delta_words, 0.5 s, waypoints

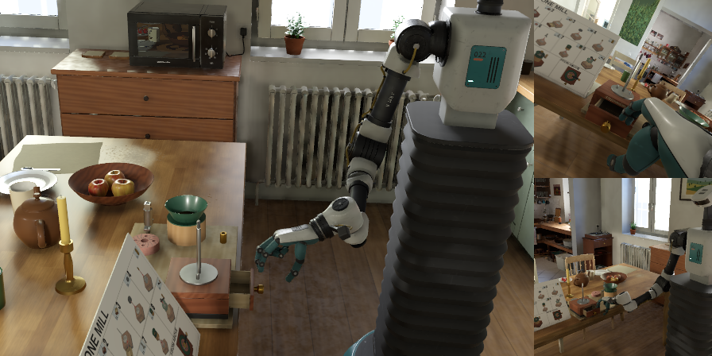R 57 817 1251, -37 89 -25, -92 -39 -2, 60, tips 15 9 124, 24 84 125, 6 84 125, -10 40 66, -21 39 60. Base. Camera 902, 2 41 91, 100 -4 0

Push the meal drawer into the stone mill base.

R left 19 down 37 away 2 tipnear 2 ccw 1 tipleft 2 open 1t500500500i500500500m500500500r500500500l500500500 B500500500
